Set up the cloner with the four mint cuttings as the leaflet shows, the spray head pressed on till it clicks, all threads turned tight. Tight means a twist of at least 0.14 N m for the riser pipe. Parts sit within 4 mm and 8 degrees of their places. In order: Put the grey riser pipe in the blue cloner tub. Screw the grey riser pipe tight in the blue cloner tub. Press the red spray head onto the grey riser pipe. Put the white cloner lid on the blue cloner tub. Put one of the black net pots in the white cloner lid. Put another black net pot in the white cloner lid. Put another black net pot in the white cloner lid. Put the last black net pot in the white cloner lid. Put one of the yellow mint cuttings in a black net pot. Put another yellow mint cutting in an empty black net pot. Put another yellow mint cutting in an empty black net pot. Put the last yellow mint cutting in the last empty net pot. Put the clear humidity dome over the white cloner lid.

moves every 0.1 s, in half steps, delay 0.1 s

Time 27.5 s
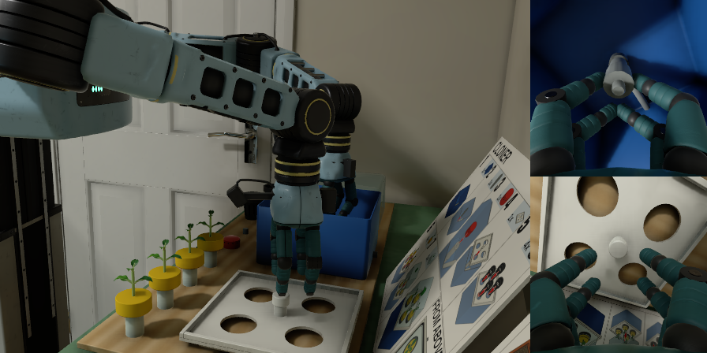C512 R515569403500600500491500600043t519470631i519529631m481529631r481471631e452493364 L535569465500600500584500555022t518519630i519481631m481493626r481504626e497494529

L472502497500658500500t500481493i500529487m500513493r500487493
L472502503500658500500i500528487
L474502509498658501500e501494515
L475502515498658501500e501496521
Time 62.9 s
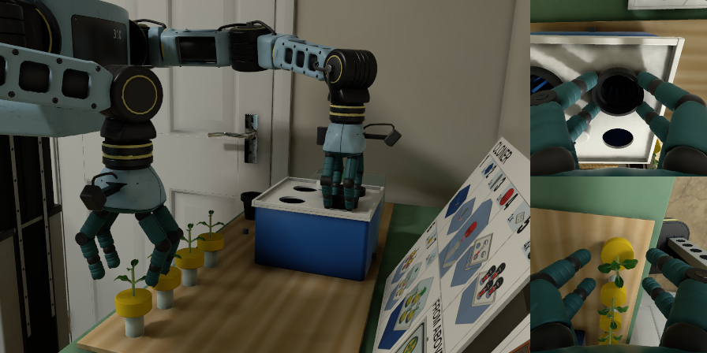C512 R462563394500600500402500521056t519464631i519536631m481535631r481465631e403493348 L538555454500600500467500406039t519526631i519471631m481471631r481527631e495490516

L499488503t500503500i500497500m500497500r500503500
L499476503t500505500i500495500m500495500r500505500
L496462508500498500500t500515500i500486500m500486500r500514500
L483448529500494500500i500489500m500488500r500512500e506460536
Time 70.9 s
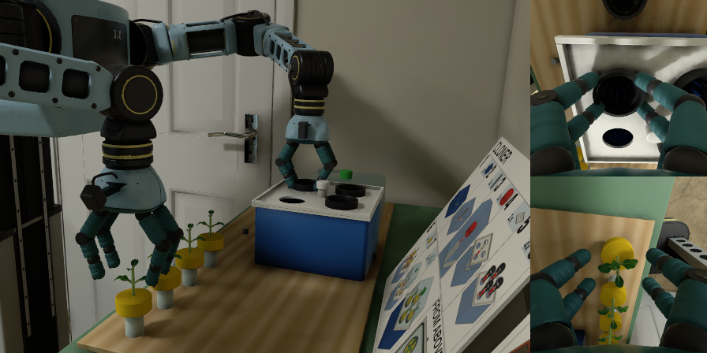C512 R462563394500600500402500521056t519464631i519536631m481535631r481465631e403493348 L525554483500600500594500467035t519524630i519472631m481476630r481529631e494480550

L499490503t500504500i500496500m500496500r500504500
L498484501t500512500i500490500m500489500r500510500
L499474503t500518501i500484500m500483501r500516500
L501460508t500515501i500490500m500486501r500510500
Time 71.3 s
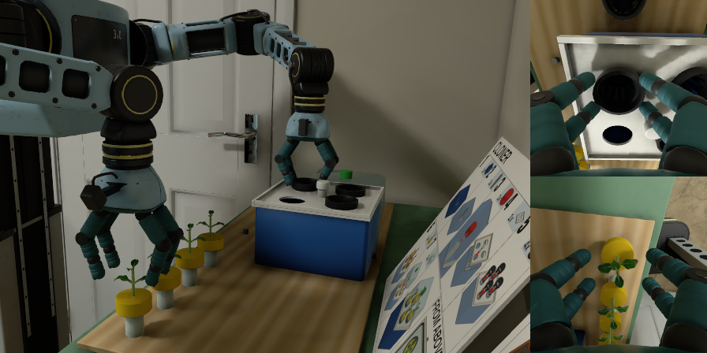C512 R462563394499600500402500521056t519464631i519536631m481535631r481465631e403493348 L525553483500600500594500467050t519532630i519466631m481469630r481535631e494480550

L505450520t500507501m500492501r500505500
L515454543m500498500
L526466569r500499500
L534482588
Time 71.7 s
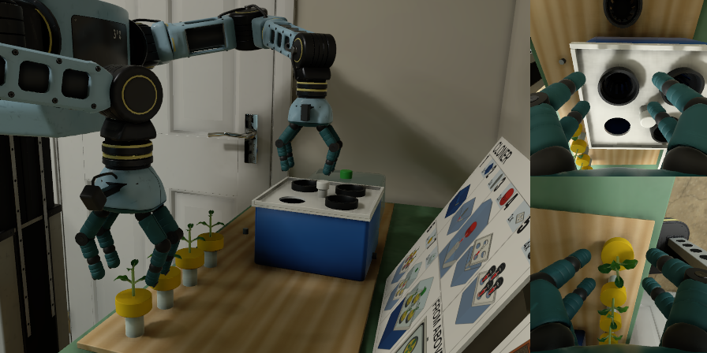C512 R462563394500600500402500521056t519464631i519536631m481535631r481465631e403493348 L526546486500600500594500467068t519542631i519458631m481458631r481542631e493477553

L537498595
L534524588
L529548572
L520572550
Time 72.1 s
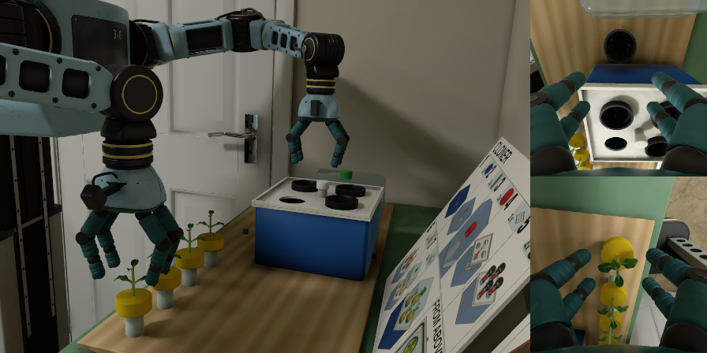C512 R462563394500600500402500521056t519464631i519536631m481535631r481465631e403493348 L532546500500600499594500467068t519542631i519458631m481459631r481542631e489478562

L511586532e502530506
L505582520
L501572510
L499552504
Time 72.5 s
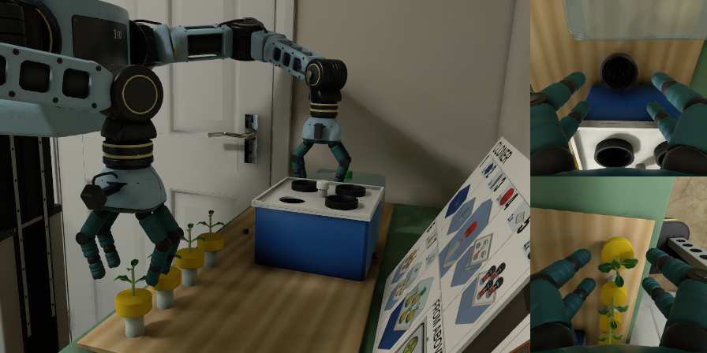C512 R462563394500600500402500521056t519464631i519536631m481535631r481465631e403493348 L535559506499600500594501467068t519542631i519458631m481459631r481542631e489483564

L497536503
hold
L499508503
hold
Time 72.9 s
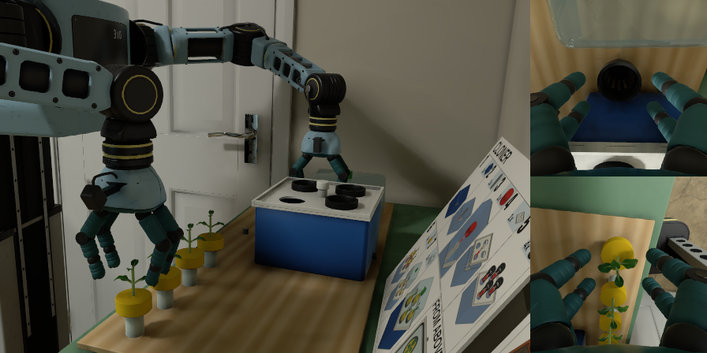C512 R462563394500600500402500521056t519464631i519536631m481535631r481465631e403493348 L534565506500600500594500467068t519542631i519458631m481459631r481542631e490486563

hold
hold
L498512501t500496500i500505500m500505500r500495500
L498524501
L499534503t500496500i500505500m500505500r500495500
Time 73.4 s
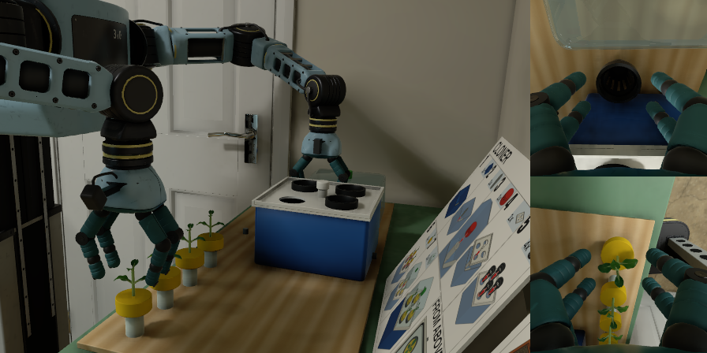C512 R462563394500600500402500521056t519464631i519536631m481535631r481465631e403493348 L535566506500600500594500467064t519540631i519460631m481460631r481540631e490486563

L497534503t500495500i500505500m500505500r500495500
L496526501t500495500i500505500m500505500r500495500
Lt500495500i500505500m500505500r500495500
L498506501t500495500i500505500m500505500r500495500
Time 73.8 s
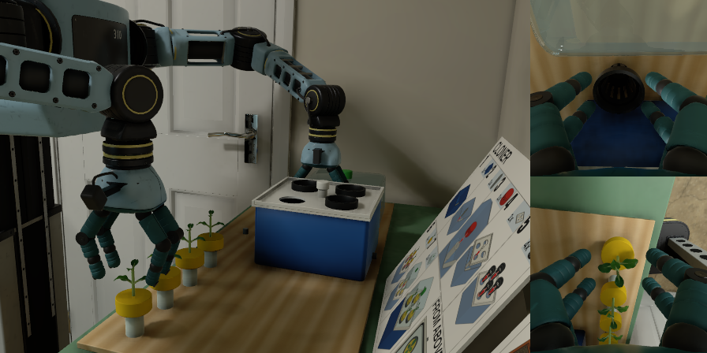C512 R462563394499600500402500521056t519464631i519536631m481535631r481465631e403493348 L535571506500600500594500467053t519535631i519465631m481466631r481534631e490488562

Lt500495500i500505500m500505500r500495500
Lt500495500i500505500m500505500r500495500
L499498503t500494500i500505500m500505500r500495500
L499490503t500497499i500504499m500504499r500496499
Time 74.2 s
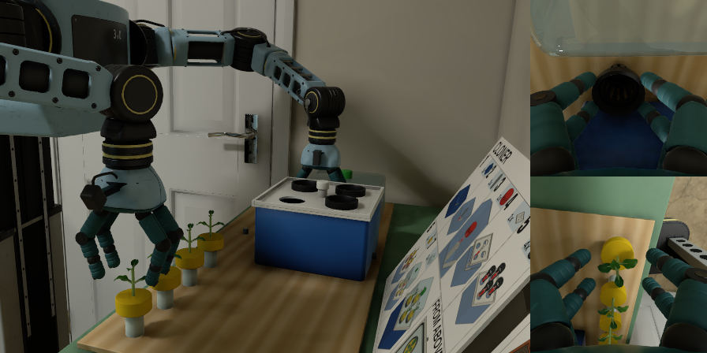C512 R462563394500600500402500521056t519464631i519536631m481535631r481465631e403493348 L535572506500600500594500467044t519530632i519469631m481470631r481530631e490489562

L499478503t500494498i500510498m500510498r500490498
L498450501t500490497i500517496m500517496r500484496
L496420499t500489497i500518495m500518495r500483495
L495384493i500517496m500516496
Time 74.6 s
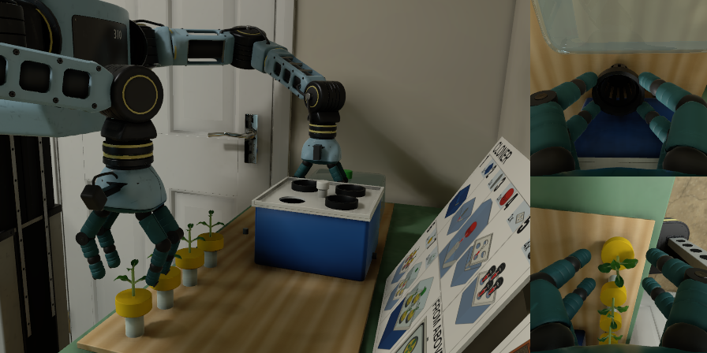C512 R462563394499600500402500521056t519464631i519536631m481535631r481465631e403493348 L535567506500600500594500467040t519527631i519471631m481472631r481528631e490488563

L492358488i500516496r500484496e489442506
L488344477t499491498e492436494
L483346464e495434480
L473374440
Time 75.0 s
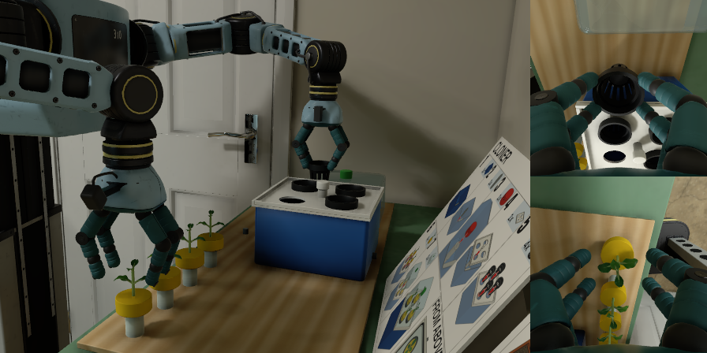C512 R462563394499600500402500521056t519464631i519536631m481535631r481465631e403493348 L534546504501600500595499467039t519527630i519472631m481473631r481528631e488479565

L462410416
L453456387
L444494367
L439518354
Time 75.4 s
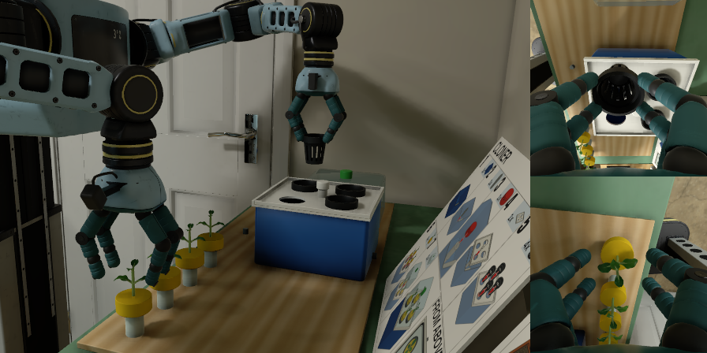C512 R462563394499600500402500521056t519464631i519536631m481535631r481465631e403493348 L528532490500600500594500467038t519526630i519472631m481474631r481528631e489472558

L439534354
L446546375
L455558401
L471568440
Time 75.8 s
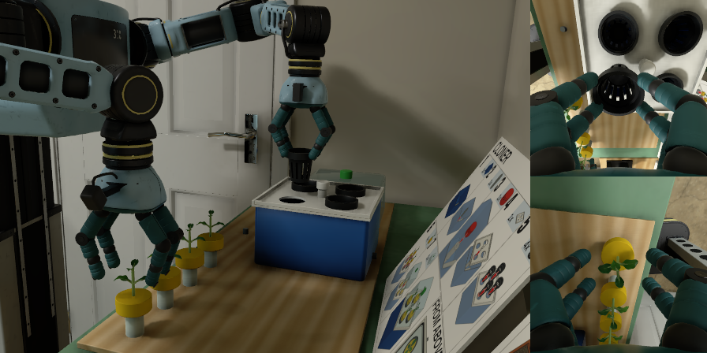C512 R462563393499600500402500521056t519464631i519536631m481535631r481465631e403493348 L520537467500600501594501467038t519526630i519472631m481475631r481528631e494472540

L484572472
L493568492
L498560501e504522492
L499546503
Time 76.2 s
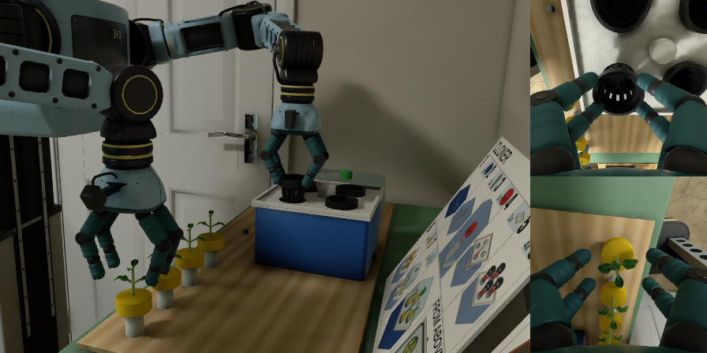C512 R462563394499600500402500521056t519464631i519536631m481535631r481465631e403493348 L517549461500600500594501467037t519525630i519472631m481475630r481528631e496477533

L499534503
L497520503
Lt500494499i500517496m500511497
hold
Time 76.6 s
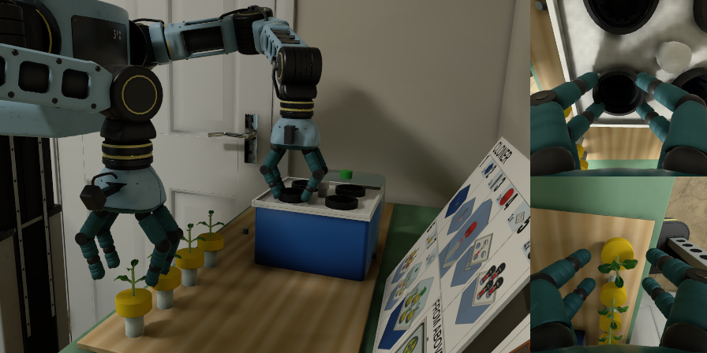C512 R462563394500600500402500521056t519464631i519536631m481535631r481465631e403493348 L517554461500600500594500467037t519524630i519472631m481476630r481528631e496479532

L499500503
Li500515496m500510497
hold
Lt500498500i500508499m500505499r500492499
L499496503t500501500i500501500m500499500r500499500
L499494503t500502500i500498500m500498500r500502500
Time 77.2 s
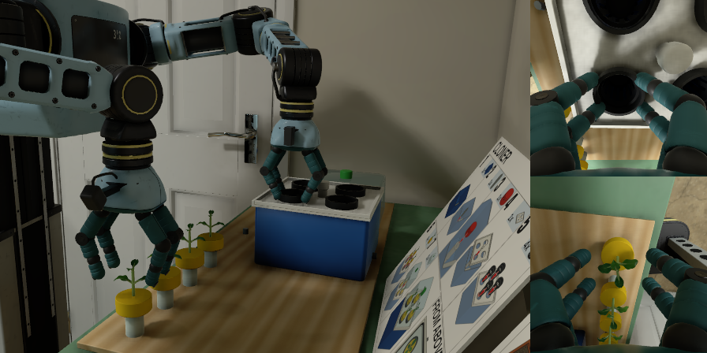C512 R462563394500600500402500521056t519464631i519536631m481535631r481465631e403493348 L518554461500600500594500467036t519524630i519472631m481477630r481528631e496480532

L499492503t500504500i500496500m500496500r500504500
L499486503t500511500i500490500m500488500r500510500
L497474503t500514500i500488500m500485500r500512500
L487462498t500511500i500493500m500488500r500507500
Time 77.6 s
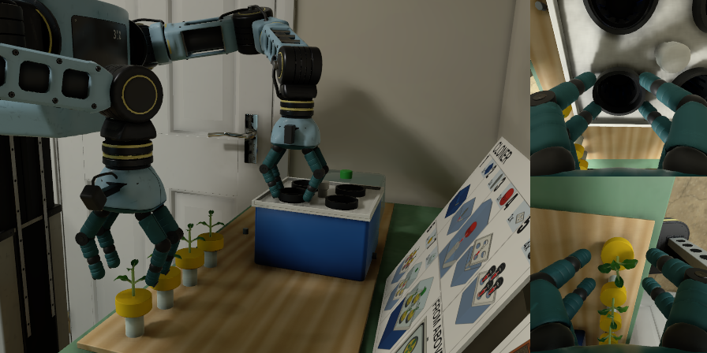C512 R462563394500600500402500521056t519464631i519536631m481535631r481465631e403493348 L518553461500600500594500467046t519530630i519468631m481472630r481533631e496479533

L466450495500502500500t500504500m500494500r500502500
L435450484500508500500
L400458475500518500500m500500501
L372478466500526500500
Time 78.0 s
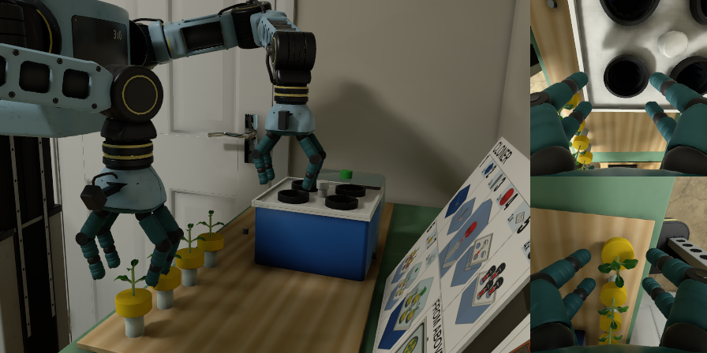C512 R462563394499600500402500521056t519464631i519536631m481535631r481465631e403493348 L514547460500600500594500466063t519539631i519461631m481461631r481539631e495476533

L358498462500530500500
L363528465501530502500
L382560471501528502500
L411582480501522502500
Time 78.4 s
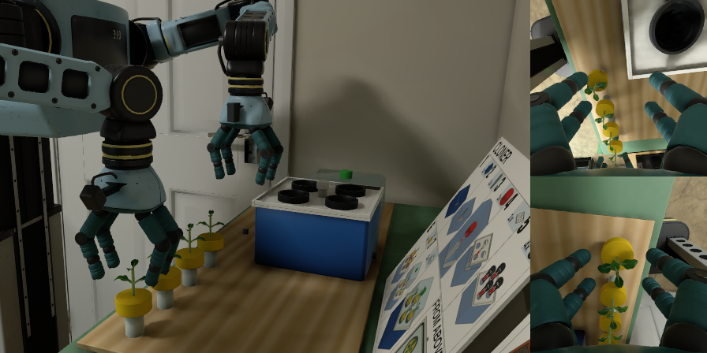C512 R462563394499600500402500521056t519464631i519536631m481535631r481465631e403493348 L493545454501600500588499453063t519539631i519461631m481461631r481539631e494473529

L441590489499514503500
L466578495
L483558500498504501500
L492538501
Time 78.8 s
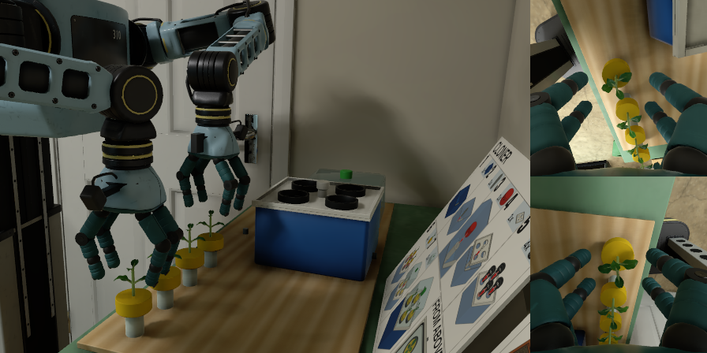C512 R462563394499600500402500521056t519464631i519536631m481535631r481465631e403493348 L482558451500600501583500444062t519539631i519461631m481461631r481539631e495478522

hold
hold
hold
hold
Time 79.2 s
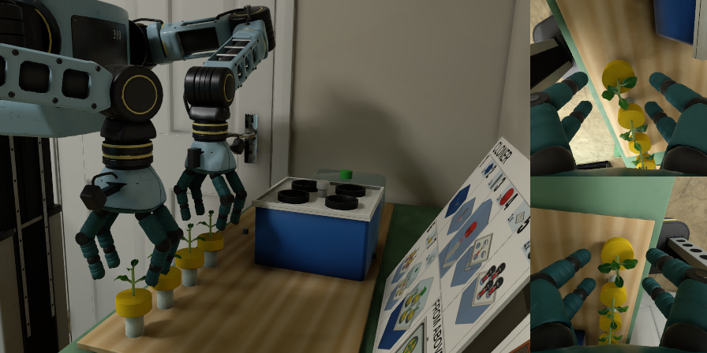C512 R462563394500600500402500521056t519464631i519536631m481535631r481465631e403493348 L481563450500600500582500443062t519539631i519461631m481461631r481539631e495481521

L499516504t500494501i500505500m500505500r500495500e499504492
L499534504
L499548504i500505500
L499548504t500495500i500505500m500505500r500495500
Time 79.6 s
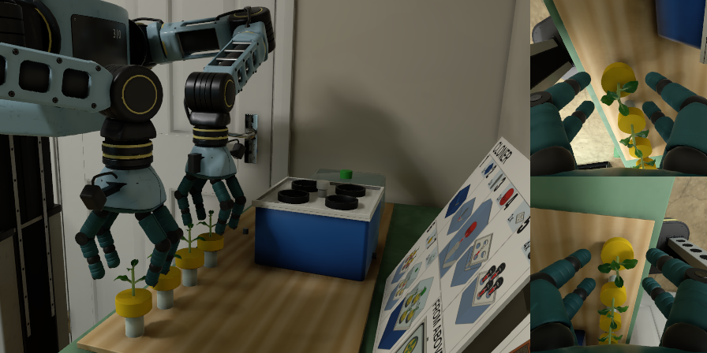C512 R462563394500600500402500521056t519464631i519536631m481535631r481465631e403493348 L481566451500600500583500444054t519534631i519464631m481464632r481536631e495481520

L499536504t500495500i500505500m500505500r500495500
Lt500495500i500505500m500505500r500495500
L499508503t500495500i500505500m500505500r500495500
Lt500494500i500505500m500506500r500495500
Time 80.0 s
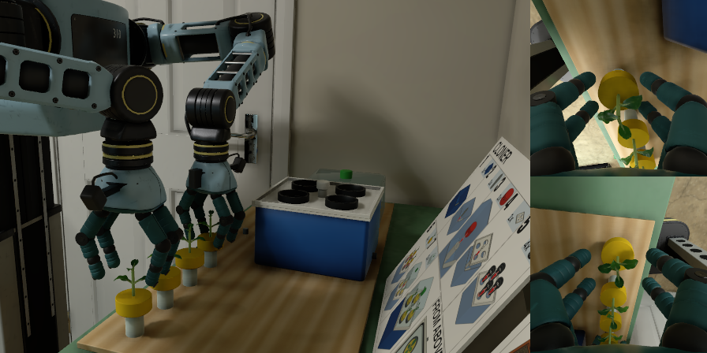C512 R462563394499600500402500521056t519464631i519536631m481535631r481465631e403493348 L481572451500600500582500443045t519529631i519469631m481469632r481531631e495484519

Lt500494500i500505500m500506500r500494500
Lt500494500i500505500m500506500r500494500
Lt500494500i500505500m500506500r500494500
Lt500494500i500505500m500506500r500494500
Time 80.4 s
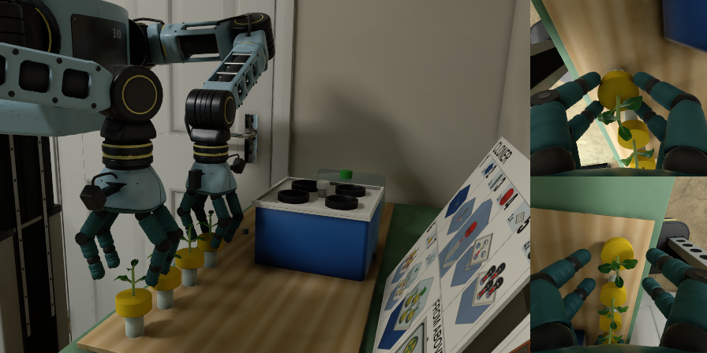C512 R462563394500600500402500521056t519464631i519536631m481535631r481465631e403493348 L481572451500600500582500443031t519522632i519475631m481475632r481525631e495485519

Lt500499499i500505500m500501499r500494499
L497498503t499498499i500501500m500504499r500498499
L497490503t499494498i500506498m500509497r500493498
L499476503t500491498i500511497m500515496r500489497
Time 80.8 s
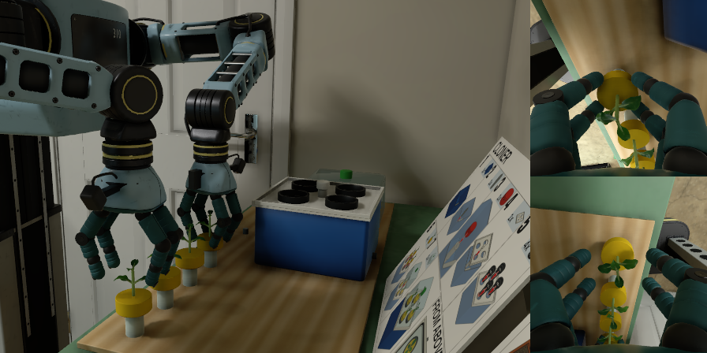C512 R462563394500600500402500521056t519464631i519536631m481535631r481465631e403493348 L481572451500600500582500443028t519520631i519477631m481475632r481522631e495485519

L499446503t500489497i500514496m500517495r500486496
L503416503t500490497
L520384508
L542364517
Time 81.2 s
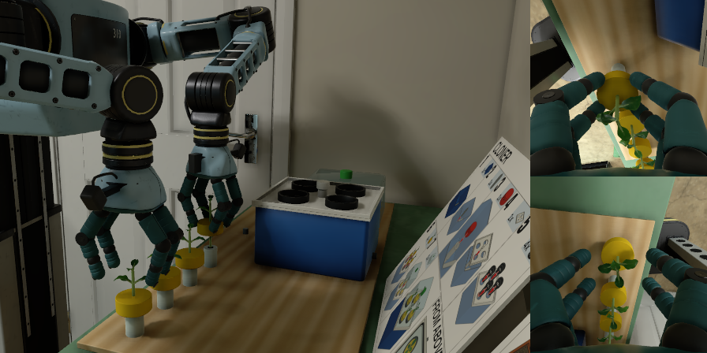C512 R462563394499600500402500521056t519464631i519536631m481535631r481465631e403493348 L481563451500600500583500444025t519519631i519478631m481477631r481521631e495481521

L574366530
L603380541
L629406549501502502500
L646428555
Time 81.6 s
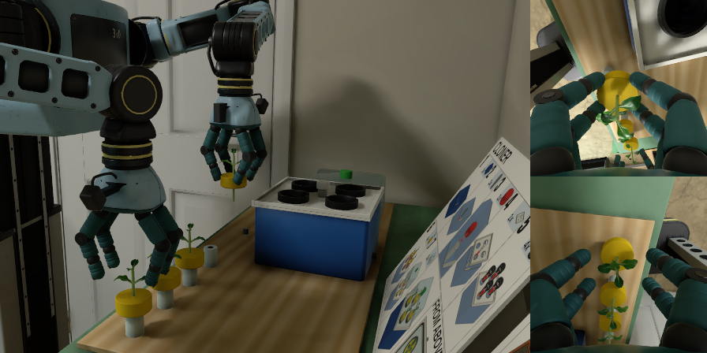C512 R462563394500600500402500521056t519464631i519536631m481535631r481465631e403493348 L494543455500600500583500443024t519519631i519478631m481477631r481521631e494473530

L656448558502504499500
L661464561
L661478563
L661492563499502498500
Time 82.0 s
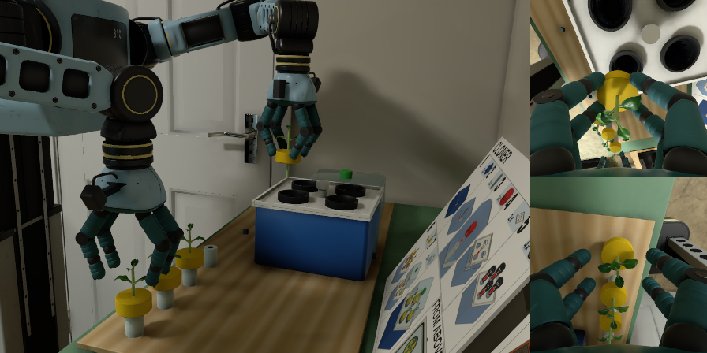C512 R462563394500600500402500521056t519464631i519536631m481535631r481465631e403493348 L518534464499600500581501442024t519519631i519478631m481477631r481521631e494472537

L650514560
L630536552
L590558539
L550570523
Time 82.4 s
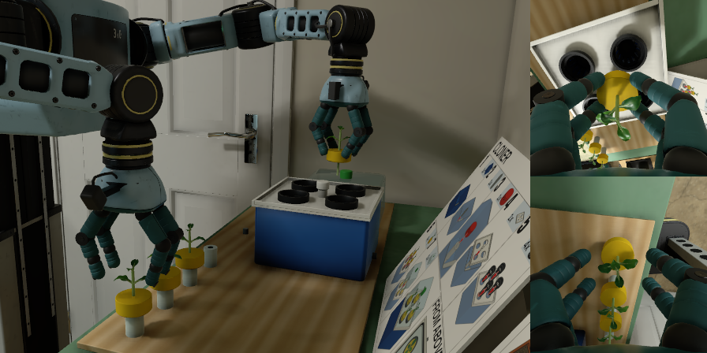C512 R462563394500600500402500521056t519464631i519536631m481535631r481465631e403493348 L542537473498600499581501441024t519519631i519478631m481477631r481521631e495477535

L521570512
L506564506
L501550504501500497500
L499538504
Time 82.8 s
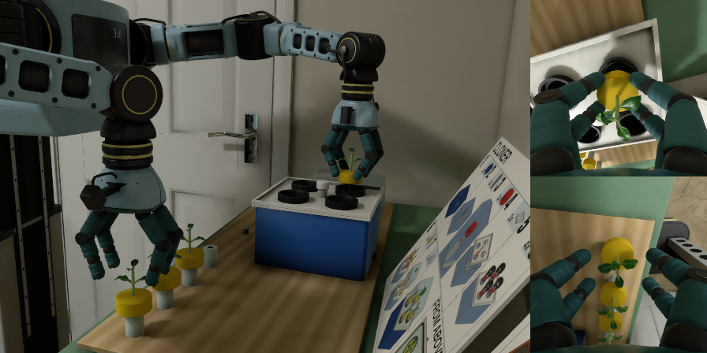C512 R462563394500600500402500521056t519464631i519536631m481535631r481465631e403493348 L546547475499600500581500441024t519519631i519478631m481477631r481521631e496483533

hold
hold
L496504501
hold
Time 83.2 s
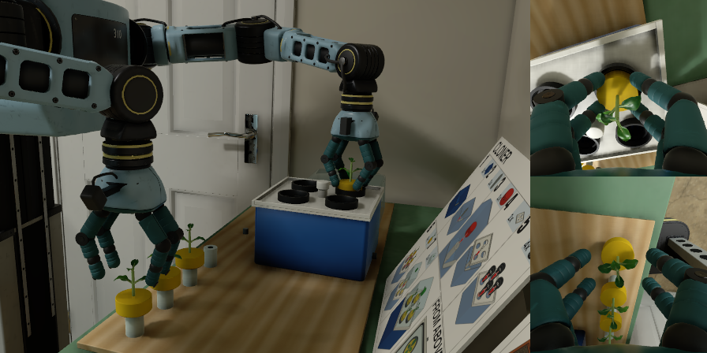C512 R462563394499600500402500521056t519464631i519536631m481535631r481465631e403493348 L546551475500600500581500441024t519519631i519478631m481477631r481521631e497485533

hold
hold
R498518501t500505500i500495500m500495500r500505500 L499498503t500495499i500506498m500508498r500493498
R498534501 L499496503t500501500i500501500m500501500r500501500
R498548501t500505500i500495500m500495500r500505500 L499494503t500502500i500498500m500498500r500502500
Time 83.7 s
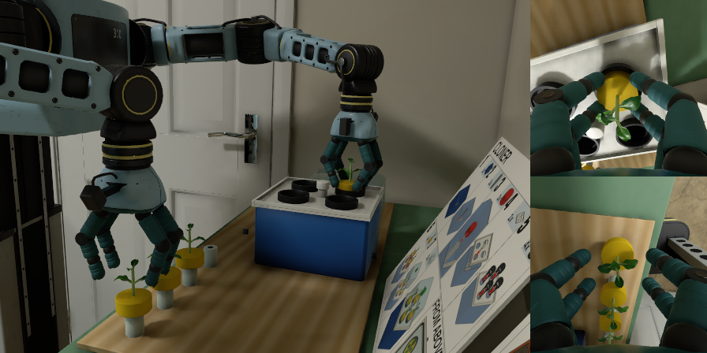C512 R462563394500600500402500521056t519464631i519536631m481535631r481465631e403493348 L546551475500600500581500441025t519519631i519478631m481477631r481521631e497485533

R498546501t500505500i500495500m500495500r500505500 L499490503t500504500i500496500m500496500r500504500
R499534503501500497500t500505500i500495500m500495500r500505500 L497478503t500511500i500489500m500490500r500510500
R497520503t500505500i500495500m500495500r500505500 L498460505t499514499i500487499m500488499r500512499
Rt500505500i500495500m500495500r500505500 L499430509t499509500i500493500m500494500r500507500
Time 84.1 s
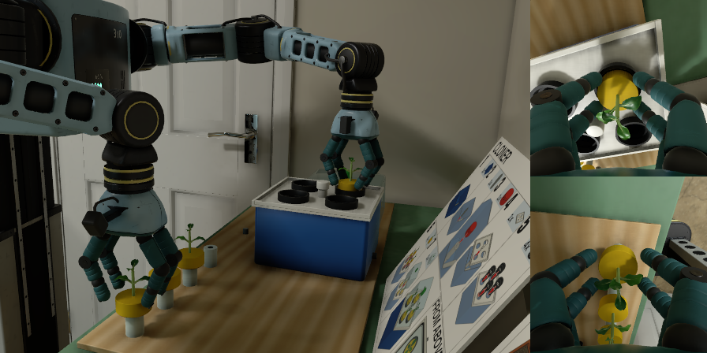C512 R463571393499600500402499521042t519471631i519530631m481529631r481471631e405494348 L546550475500600500581500441034t519524631i519474631m481473632r481526631e497484533

Rt500505500i500495500m500494500r500506500 L500408519500498500500i500498500e493454509
Rt500505500i500495500m500494500r500506500 L506412553500490500500m500502500
Rt500505500i500495500m500494500r500506500 L510434592500480500500t500499500
Rt500501500i500495500m500499500r500501500 L516472626500468500500i500501500
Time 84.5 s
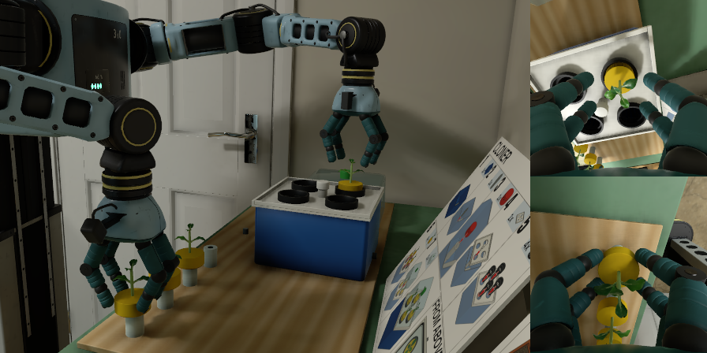C512 R462572393500600500402500521031t519477631i519524631m481524631r481477631e405494348 L546538477500600500582500443050t518533631i519467631m481466632r481533631e496478535

R499496504t500502499i500498499m500497499r500503499 L519504648501458502500
R499488503t500505499i500493498m500491498r500508498 L520530656501450502500
R499474503t500509497i500489496m500486495r500513495 L520546656501446502500
R501444502t500507498i500490497m500488497r500511497 L519554652500448500500
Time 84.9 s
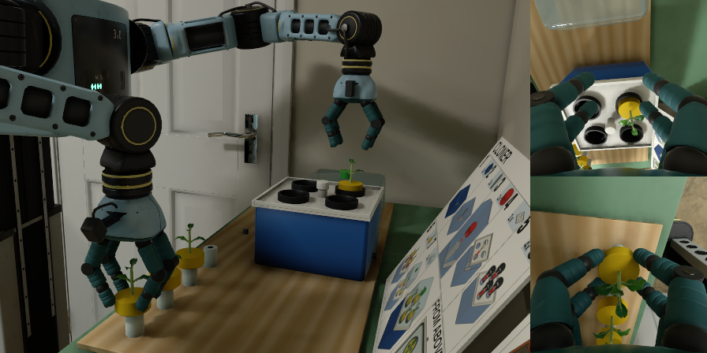C512 R462572394500600500402500521029t519478631i519523631m481523632r481477632e405494348 L549535495500600500590500457049t518532631i519467631m481467631r481533631e493477551

R507414508 L517558647500452500500
R532394525r500510497 L515558628500464500500
R559388549t500507498i500489497m500487496r500512497 L511556604500474500500
R593400572t500508498i500488496m500486495r500513496e648464506 L508548571e491516522
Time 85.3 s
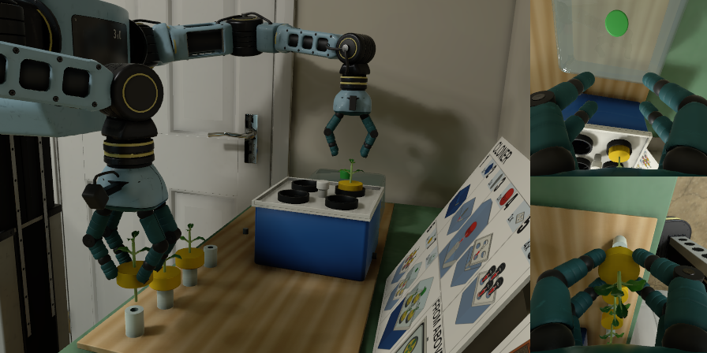C512 R464560395501600500402501521026t519479631i519522631m481522631r481479631e404493348 L552545522500600499599500486049t518532631i519467631m481467631r481533631e489481564

R616416591i500487496m500485495r500514496 L507538544
R631434603 L502524523
R635450610500502500500
R637462615
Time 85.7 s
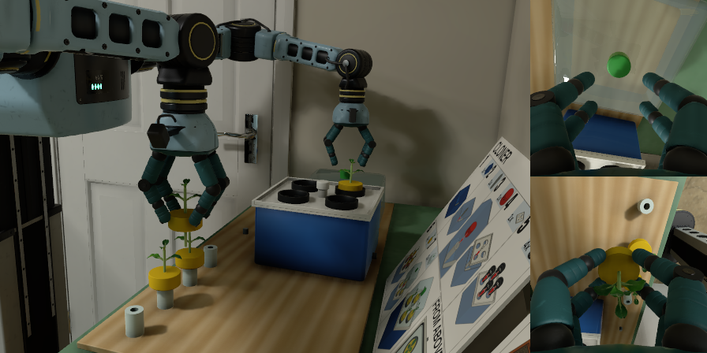C512 R481546407500600500402500521026t519480631i519521631m481522631r481479631e429487351 L554552531500600499600500493049t518532631i519467631m481467631r481533631e487483568

R638470617 L496498501
R640476617501502497500
R642480616
R644484615501504497500
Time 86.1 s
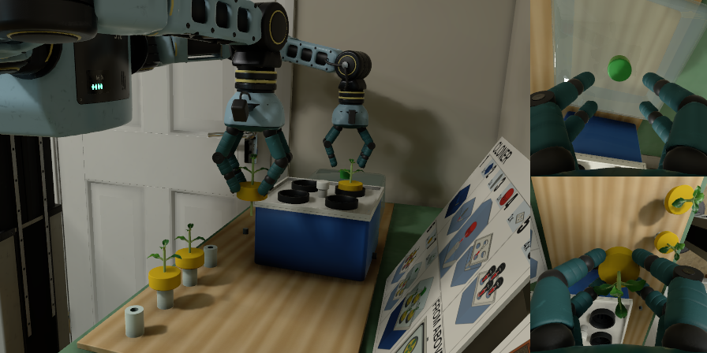C512 R503541425499600500402499522026t519479631i519521631m481522631r481479631e455483366 L554552532500600500600500492049t518532631i519467631m481467631r481533631e487483568

R641488614
R633494609
R619504599
R587522574
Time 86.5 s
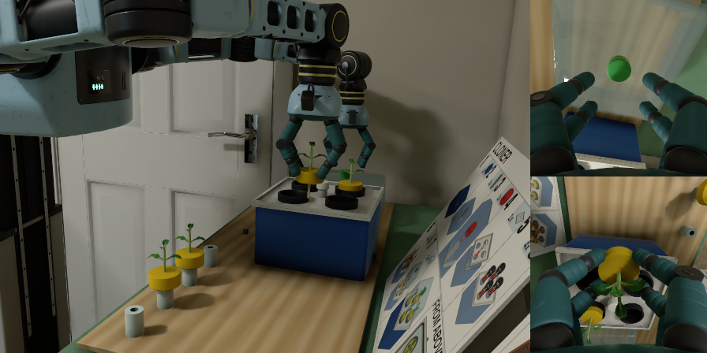C512 R526539443498600500403498523026t519479631i519521631m481522631r481479631e472483390 L554552532500600500600500492049t518532631i519467631m481467631r481533631e487483568

R557542548
R529554524
R511558509
R503550501
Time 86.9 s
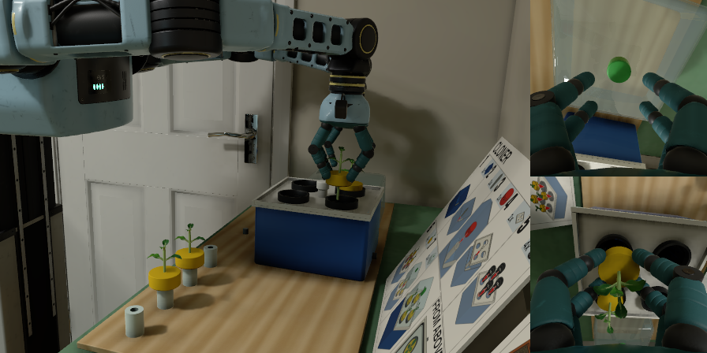C512 R537542453498600500403498523026t519479631i519521631m481522631r481479631e477486407 L554553532500600499600500492049t518532631i519467631m481467631r481533631e487483568

R499540498
R497524499
R497512499
hold
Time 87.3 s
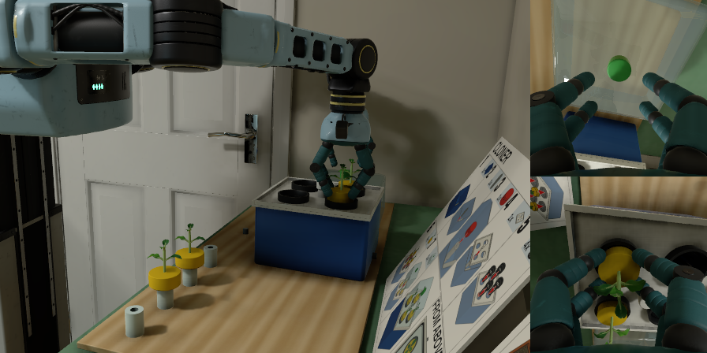C512 R538551454500600500403500523026t519479631i519521631m481522631r481479631e477490408 L554552532500600500600500492049t518532631i519467631m481467631r481533631e487483568

hold
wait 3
R494498496 L497498497
R494498494 L496498495
hold
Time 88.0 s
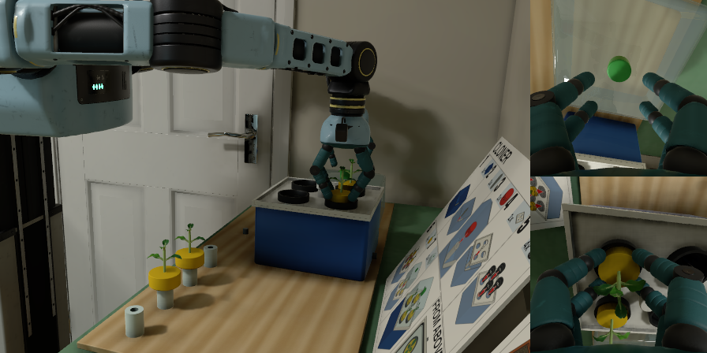C512 R538551454500600500403500523026t519479631i519521631m481522631r481479631e477490408 L554552532500600499600500492049t518532631i519467631m481467631r481533631e487483568

hold
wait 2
R497498499t500505499i500493498m500492498r500508498
R497496499t500501500i500499500m500499500r500501500
R497492499t500498500i500502500m500502500r500498500
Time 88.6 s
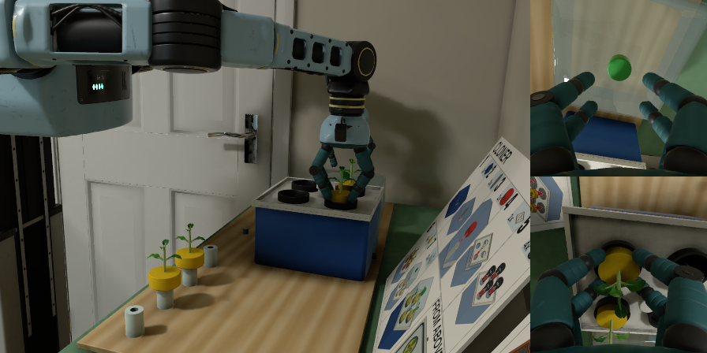C512 R538551454500600500403500523026t519479631i519522631m481522631r481478631e477490407 L554552531500600499600500492049t518532631i519467631m481467631r481533631e487483568

R497488497t500496500i500504500m500504500r500496500
R497476497t500490500i500509500m500509500r500491500
R495460498t500484499i500515499m500515499r500484499
R490432495t499488500i500511500m500511500r500489500
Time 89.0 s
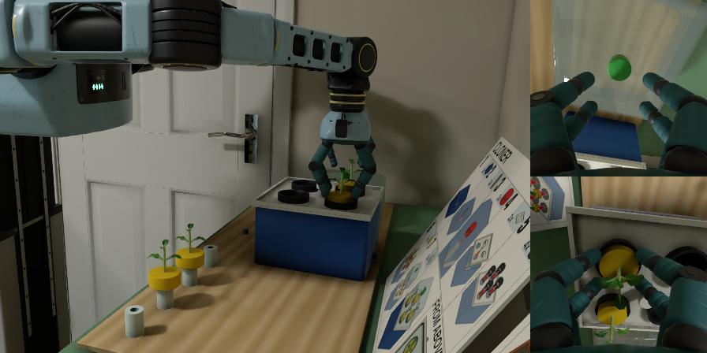C512 R538549454500600500403500523039t519472631i519527631m481528632r481473632e477489407 L554552531500600499600500492049t518532631i519467631m481467631r481533631e487483568

R477410489t499494500i500506500m500506500
R445410468e481448439
R410426447500502500500
R377456426500504500500
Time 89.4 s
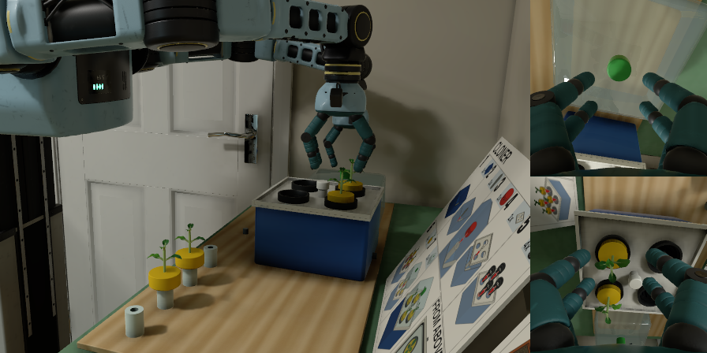C512 R536538452500600500403500523056t518463631i519536631m481536631r481464631e476483403 L554553531500600499600500492049t518532631i519467631m481467631r481533631e487483568

R357482416501506502500
R347504413501506502500
R345518414499508504500
R347528413499508504500
